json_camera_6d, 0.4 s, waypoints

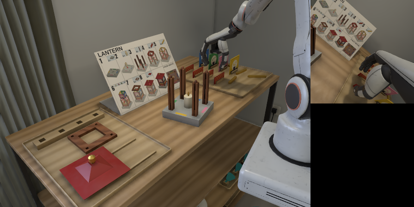R 297 -202 1252, 4 85 52, -74 -32 58, 64, tips 21 23 177, 33 106 178, 9 111 178, -14 57 93, -31 56 85. Base. Camera 585, -6 -87 -49
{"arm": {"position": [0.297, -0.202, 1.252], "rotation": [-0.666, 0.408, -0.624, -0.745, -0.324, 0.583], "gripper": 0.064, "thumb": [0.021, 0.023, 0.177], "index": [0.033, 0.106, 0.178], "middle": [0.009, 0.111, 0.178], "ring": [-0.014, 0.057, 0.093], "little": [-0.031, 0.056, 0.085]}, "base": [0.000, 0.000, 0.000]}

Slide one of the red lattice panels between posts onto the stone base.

{"arm": {"position": [0.328, -0.182, 1.305], "rotation": [-0.693, 0.414, -0.590, -0.720, -0.353, 0.598], "gripper": 0.032, "thumb": [0.021, 0.039, 0.177], "index": [0.033, 0.086, 0.178], "middle": [0.009, 0.091, 0.178], "ring": [-0.014, 0.058, 0.093], "little": [-0.029, 0.055, 0.085]}, "base": [0.000, 0.000, 0.000]}
